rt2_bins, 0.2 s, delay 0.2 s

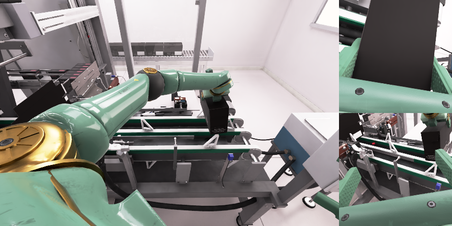R 389 -68 1331, 17 97 -19, 98 -16 8, 110. L 694 350 1177, 55 37 -75, 70 -69 18, 87. Camera 82 60 1594, 55 54 -63, 70 -71 0

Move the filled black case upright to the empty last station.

0 128 128 128 128 128 128 0 128 128 128 127 127 128 77
